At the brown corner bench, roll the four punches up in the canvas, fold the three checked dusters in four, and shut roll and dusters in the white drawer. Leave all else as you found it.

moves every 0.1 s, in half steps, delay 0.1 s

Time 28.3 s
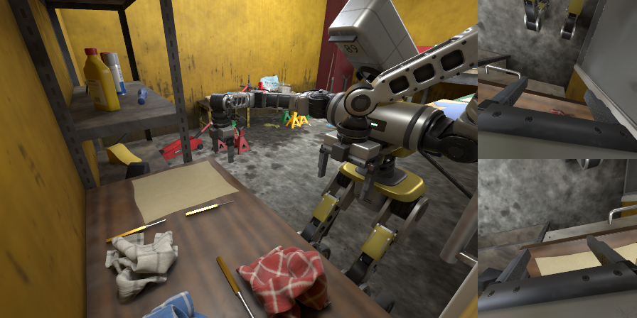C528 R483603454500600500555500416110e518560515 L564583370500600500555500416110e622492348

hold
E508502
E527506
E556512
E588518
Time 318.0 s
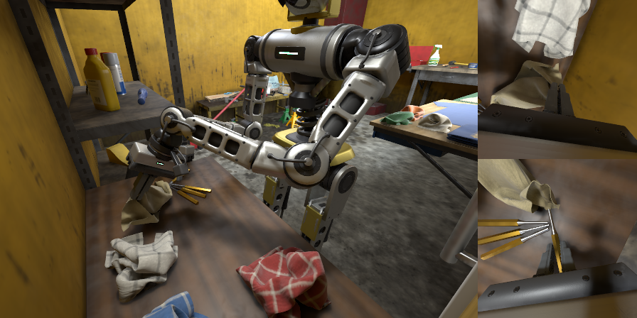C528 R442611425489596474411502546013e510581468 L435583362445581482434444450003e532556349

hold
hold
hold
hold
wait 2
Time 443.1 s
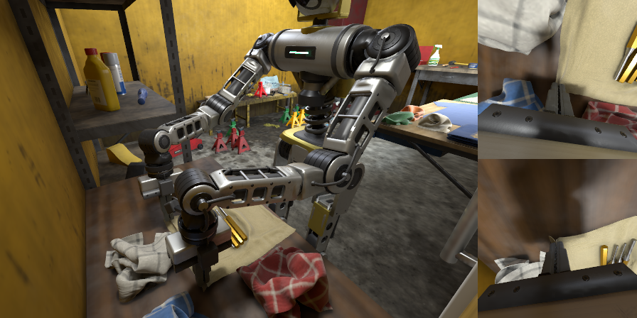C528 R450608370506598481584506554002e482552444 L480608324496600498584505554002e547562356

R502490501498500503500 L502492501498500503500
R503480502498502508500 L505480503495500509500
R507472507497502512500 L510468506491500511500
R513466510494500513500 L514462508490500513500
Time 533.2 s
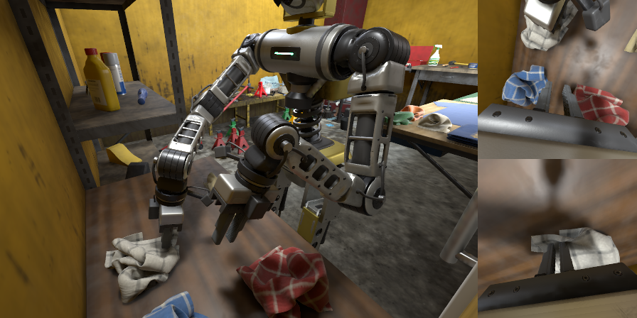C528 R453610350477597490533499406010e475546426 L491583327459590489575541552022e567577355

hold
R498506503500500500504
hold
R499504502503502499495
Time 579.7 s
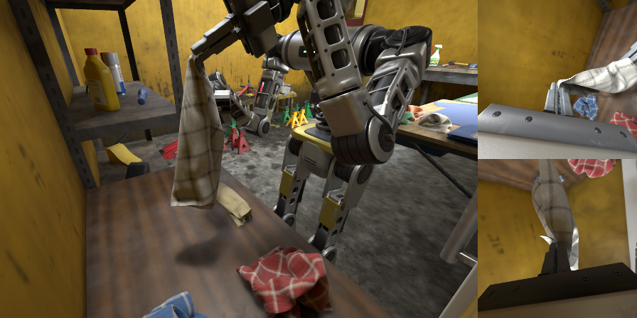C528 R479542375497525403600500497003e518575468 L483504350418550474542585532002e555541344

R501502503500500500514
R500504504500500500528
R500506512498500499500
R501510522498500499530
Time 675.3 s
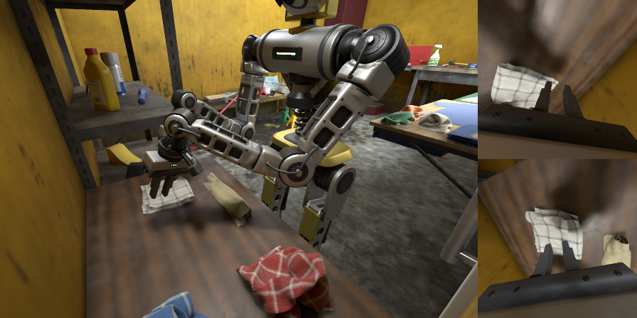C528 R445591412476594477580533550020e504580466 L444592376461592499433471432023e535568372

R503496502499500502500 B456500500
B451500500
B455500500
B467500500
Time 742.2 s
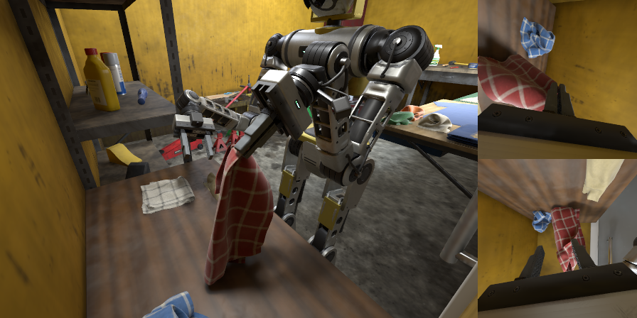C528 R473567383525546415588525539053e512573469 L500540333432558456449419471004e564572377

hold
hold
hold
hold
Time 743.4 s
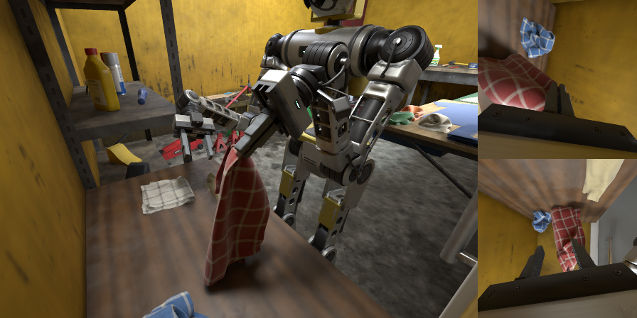C528 R473567383525546415588525539053e512573469 L500540333432558456449419471004e564572377

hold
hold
L498498499497504498500
L496498500493508496500
L493500500489512495500
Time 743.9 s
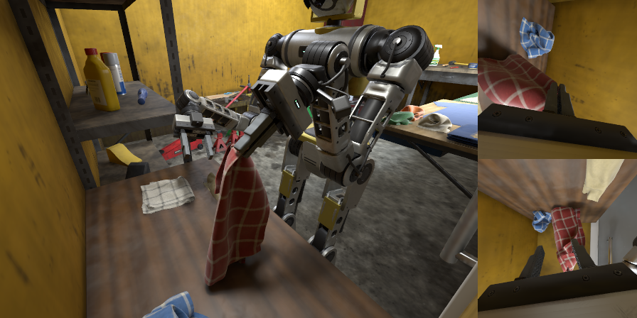C528 R473567383525546415588525539053e512573469 L500540333432558456448419474004e565572377

L492500502485516493500
L490500501483520490500
L491498499482520491500
L491498499484518492500
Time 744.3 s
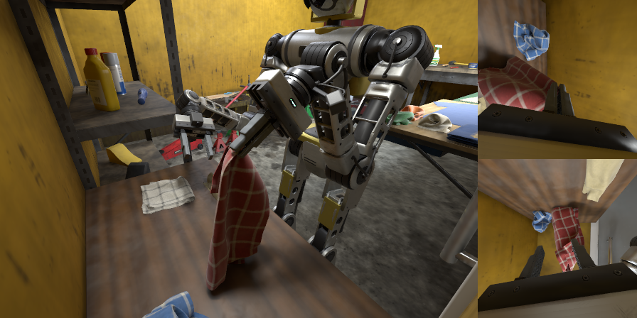C528 R473567383525546415588525539053e512573469 L498540333429557459440420492004e567571372

L490498501484518492500
L490498501484518492500
L491500499484518492500
L491498499482518491500
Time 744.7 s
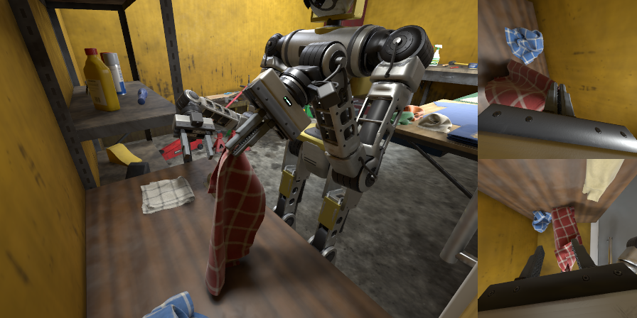C528 R473567383525546415588525539053e512573469 L496539333428557461436424508004e569571368

L492498502482518491500
L492498502484518492500e504494486
L491498499485520491500
L491498499483518490500
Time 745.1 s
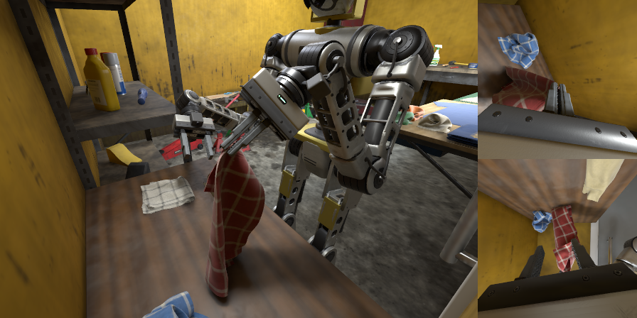C528 R473567383525546415588525539053e512573469 L494539333426557464433431527004e571570364

L490500501484518492500
L490500501484518492500
L493498500484518492500
L493498500484518492500
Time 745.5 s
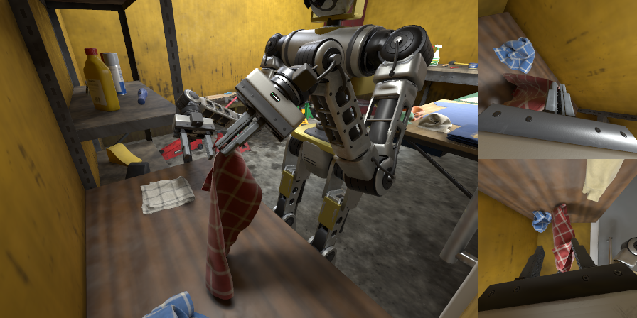C528 R473567383525546415588525539053e512573469 L492539333425557467434441547004e573567358

L490500501482518491500
L490500501482518491500e502490485
L493500500485518491500e501490487
L495498501488516493500
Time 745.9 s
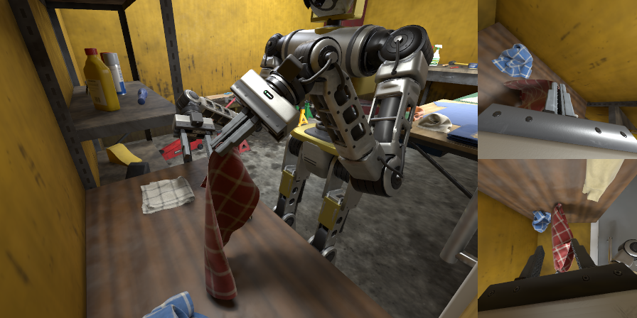C528 R473567383525546415588525539053e512573469 L490539333425558470438451561004e574565355

L496498500490510496500
L498500499494506499500
L500500500498502499500
L500500500
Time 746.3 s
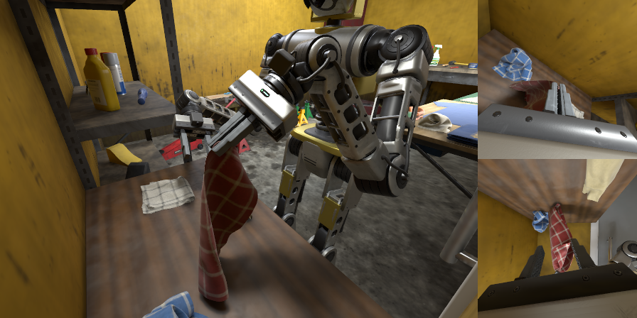C528 R473567383525546415588525539053e512573469 L489539333424559471441457568004e574564353

hold
hold
hold
hold
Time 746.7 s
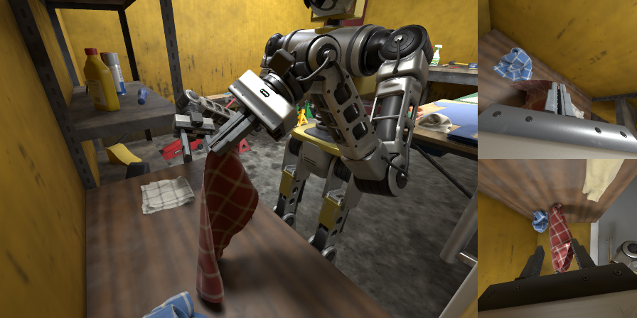C528 R473567383525546415588525539053e512573469 L489539333424559471441457568004e574564353

hold
hold
hold
hold
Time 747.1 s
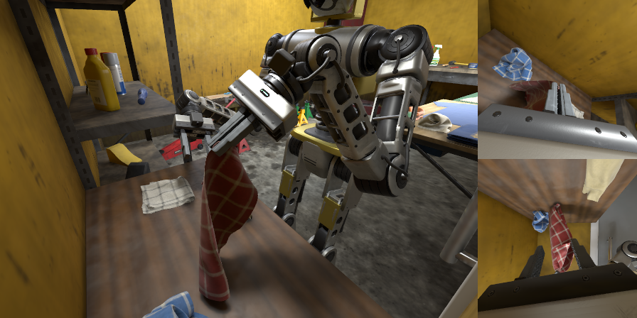C528 R473567383525546415588525539053e512573469 L489539333424559471441457568004e574564353

hold
hold
hold
hold
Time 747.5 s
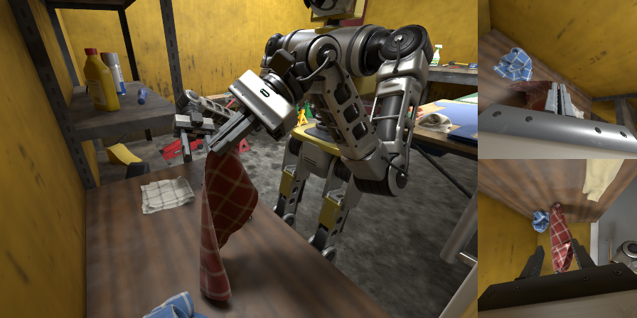C528 R473567383525546415588525539053e512573469 L489539333424559471441457568004e574564353

hold
hold
hold
hold
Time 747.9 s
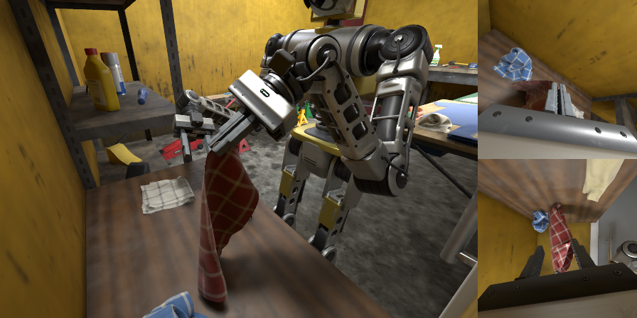C528 R473567383525546415588525539053e512573469 L489539333424559471441457568004e574564353

hold
hold
hold
R504496490498498496505
R509494477496494491516
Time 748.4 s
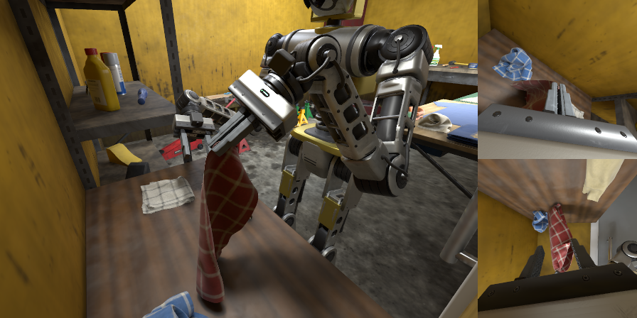C528 R473567383525546415588525539053e512573469 L489539333424559471441457568004e574564353

R516492466494490487500
R520490456494488482511
R520488451493488481500e496478457
R522488453493486481511e496478457
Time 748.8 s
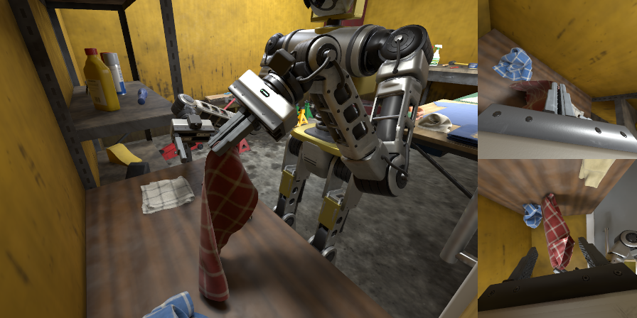C528 R478564373538537415587516546080e510569461 L489539333424559471441457568004e574564353

R521488454494486480500
R519488453494488480512
R519488453493488481500e484472472
R520488456494488482505e479472478
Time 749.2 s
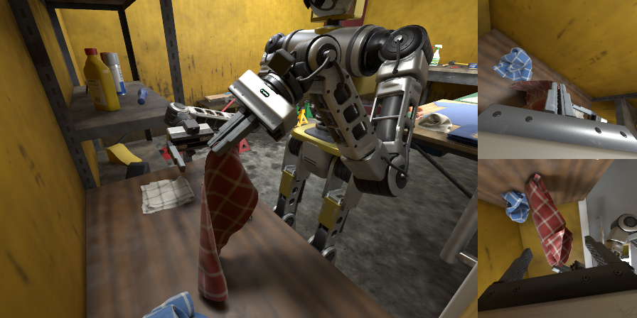C528 R482562364550527418584507553103e508565455 L489539333424559471440457568004e574564353

R515490464495490485500e482476480
R510492473495494490500e492482483
R506496487
hold
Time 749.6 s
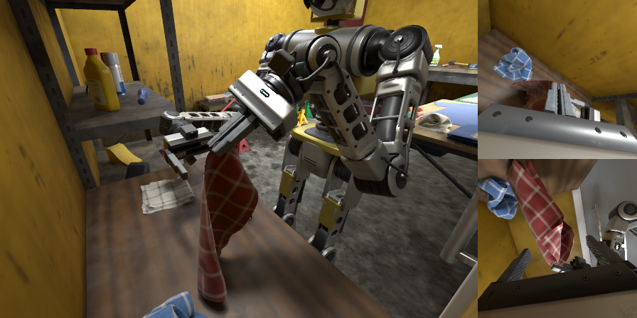C528 R485560357558519421581501559108e505559449 L489539333424559471441457568004e574564353

R500500500
hold
hold
hold
hold
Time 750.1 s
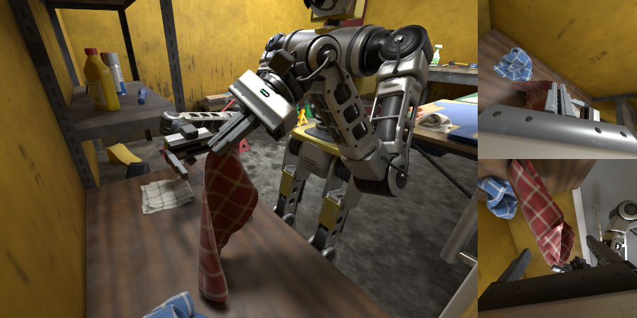C528 R485560357557519420581501559108e505559450 L489539333424559471441457568004e574564353

hold
R508500491501500498500
R514500481e498494496
R522500471e495494497
R524500468e497492493
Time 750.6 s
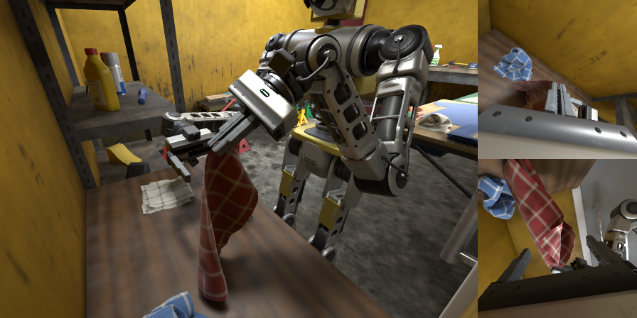C528 R487560354558519421581500559108e505559449 L489539333424559471441457568004e574564353

R523500470e500492488
R521500473500500500493e498492492
R518502478e497494493
R513502482500500500484e499496495
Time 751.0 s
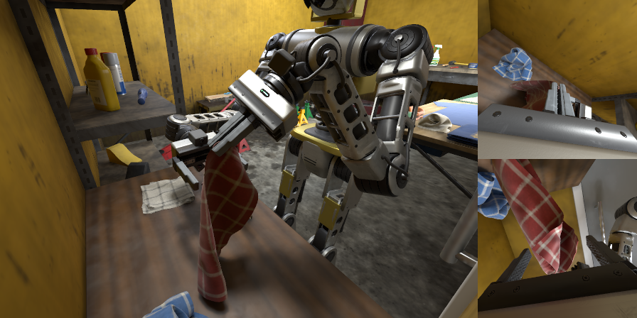C528 R492560347558519421581500559101e505557447 L489539333424559471441457568004e574564353

R509502489e500498496
R508500495500500500485
R507500500
R505500503500500500484
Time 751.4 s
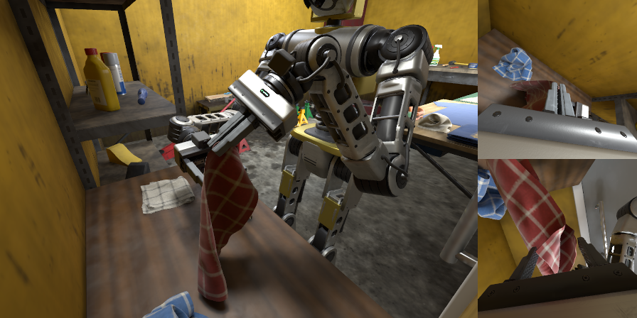C528 R494560345558519421581500559077e505557447 L489539333424559471441457568004e574564353

R504500505
R506500506500500500483
R506500506
R505500503500500500483
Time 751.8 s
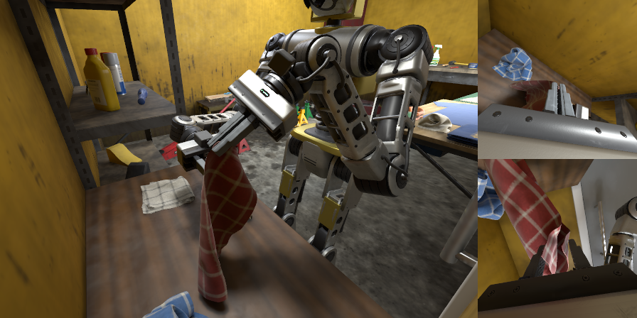C528 R495560346558519421581500559044e506558447 L489539333424559471441457568004e574564353

R505500503
R505500503500500500491
hold
R503500499
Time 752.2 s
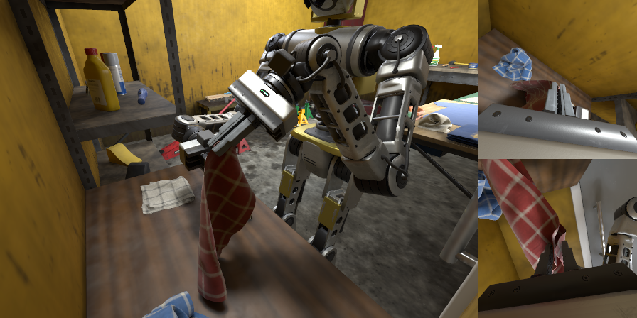C528 R496560347558519421581500559018e507559448 L489539333424559471441457568004e574564353

hold
hold
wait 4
R502500504
R507500507
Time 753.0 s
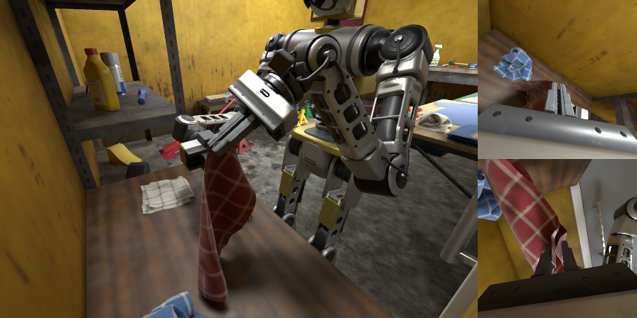C528 R497560347558519421581500559018e507560448 L489539333424559471441457568004e574564353

R511500509
R511500509
R510500506
R509500505
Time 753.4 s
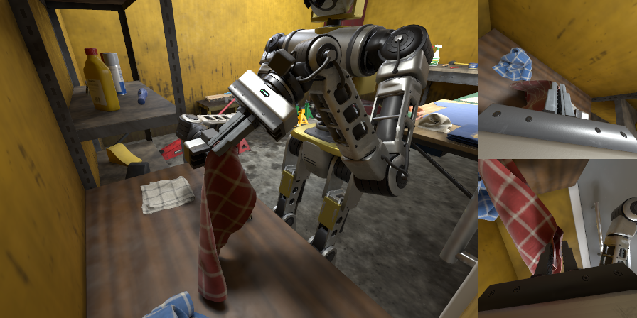C528 R499560349558519421581500559018e508562450 L489539333424559471441457568004e574564353

R509500501
R509500496e495500504
R510500492e491498504
R509500489e493496500
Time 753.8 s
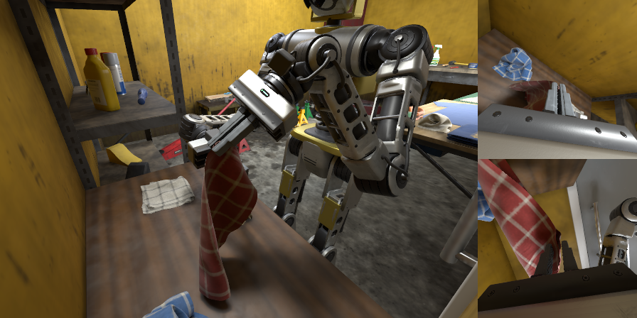C528 R501560348558519421581500559018e508562451 L489539333424559471441457568004e574564353

R509500489e498496496
R505500491
R503500495
hold
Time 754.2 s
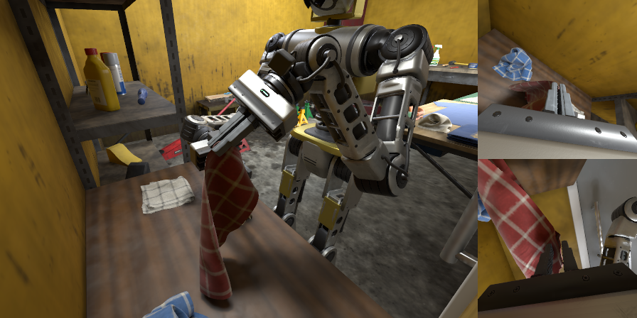C528 R502560346558519421581500559018e508562451 L489539333424559471441457568004e574564353

hold
hold
R501496503500500500497
R501492503500500500496
R500492504
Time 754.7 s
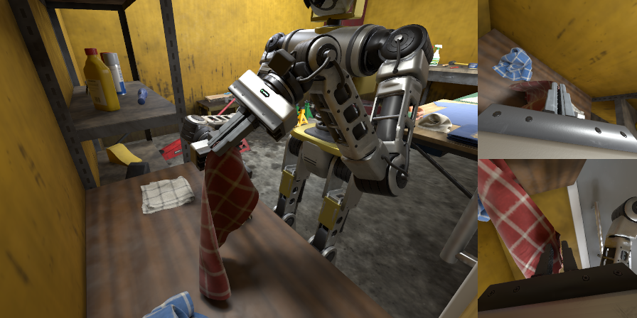C528 R503560346558519421581500559014e508562451 L489539333424559471441457568004e574564353

R500492504
R501494503
hold
R500500500500500500503
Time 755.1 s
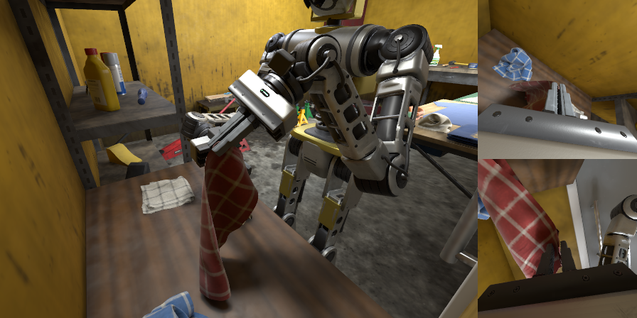C528 R503558347558519421581500559014e508562451 L489539333424559471441457568004e574564353

hold
hold
R500500500500500500497
hold
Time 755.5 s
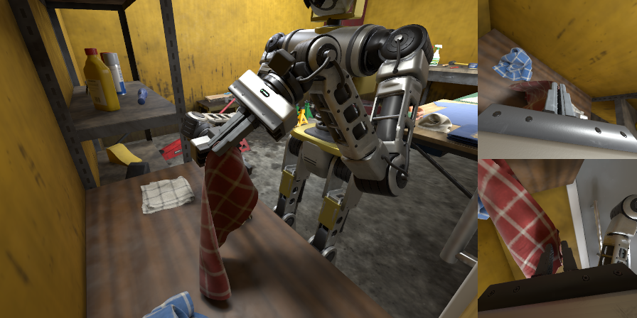C528 R503558347558519421581500559017e508562451 L489539333424559471441457568004e574564353

hold
hold
R500500500500500500497
hold
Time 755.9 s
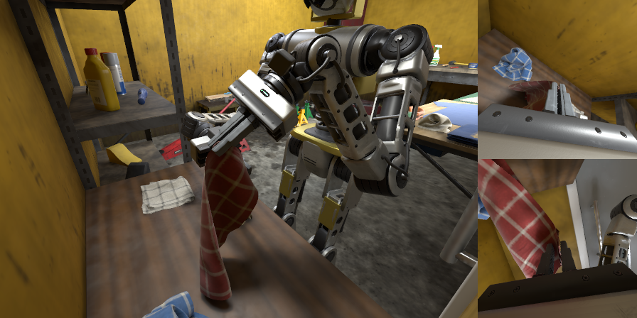C528 R503558347558519421581500559011e508562451 L489539333424559471441457568004e574564353

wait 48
R500500500500500500497
hold
R502500501
hold
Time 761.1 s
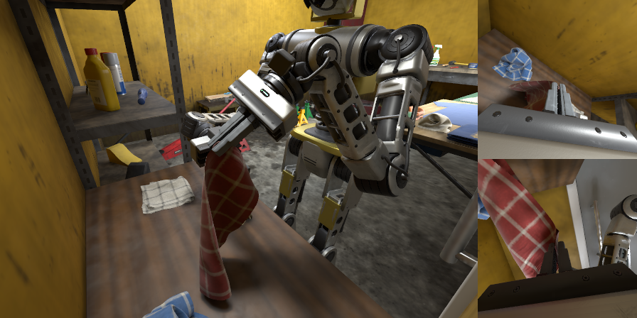C528 R503558347558519421581500559006e508562451 L489539333424559471441457568004e574564353

hold
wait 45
R500500500500500500495
hold
hold
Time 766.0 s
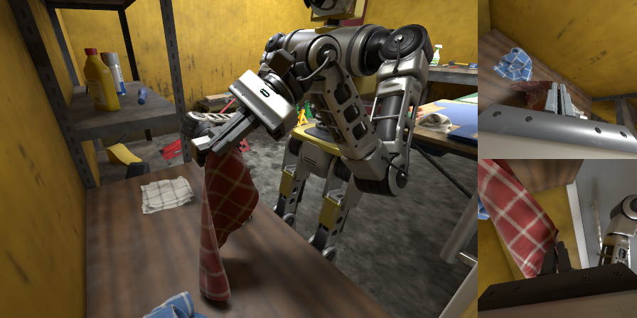C528 R503558347558519421581500559003e508562451 L489539333424559471441457568004e574564353

hold
hold
hold
hold
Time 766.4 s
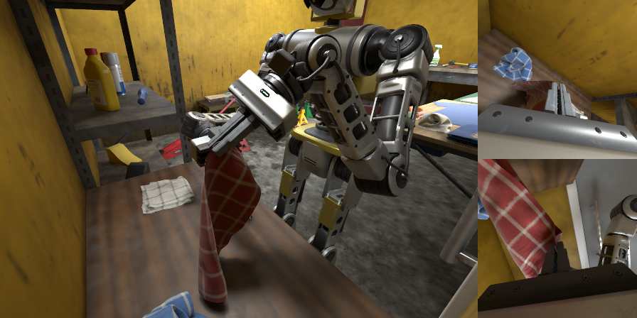C528 R503558347558519421581500559003e508562451 L489539333424559471441457568004e574564353

hold
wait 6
R499500502501504505500 L503500499503496502500
R497498505503508511500 L505500499507492504500
R494494506504510516500 L508498498511488505500
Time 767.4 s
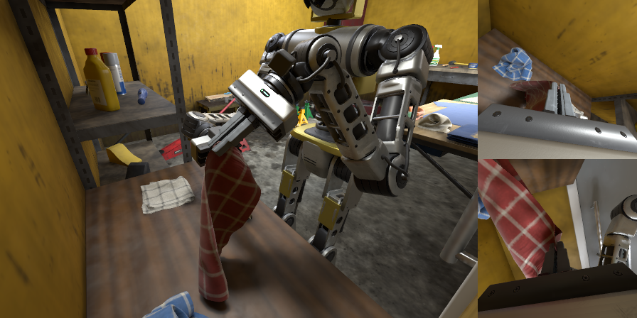C528 R503558347556520420582501558003e508563451 L489539333424559471440456567004e574564353

R491492506505514522500 L509498496515484507500
R491492506506516525500 L510498495515482507500
R490490508506516525500 L512498496515482507500
R491488506504514524500 L512498496516482508500
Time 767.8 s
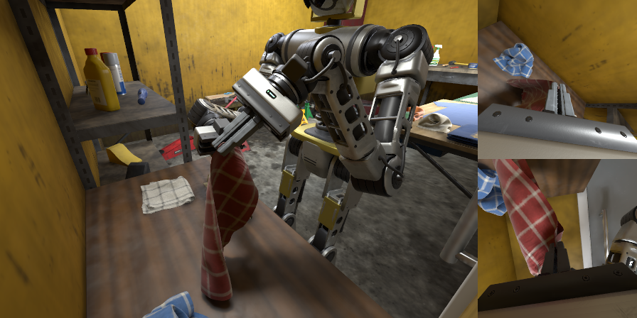C528 R501557349544531416586512550003e508565455 L491538332425558468435447555004e574565356

R490490505504516524500 L512500496516482508500e489510519
R491490504506516525500 L513500494516482508500e489508519
R492488505506516525500 L511498493516482508500
R491486504507516523500 L511498493515482507500
